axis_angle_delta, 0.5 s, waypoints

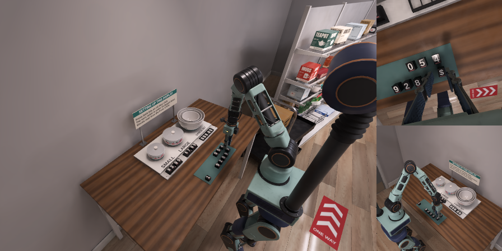R 354 -192 70, 0 0 -100, -5 -100 0, 35. Base. Camera 50 694 944, 46 -63 -62, -81 -59 1

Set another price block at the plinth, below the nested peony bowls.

position: -0.8 -0.5 -0.1; rotation: 0.00 0.00 -1.00 4.0
base: 0.0 0.0 0.0
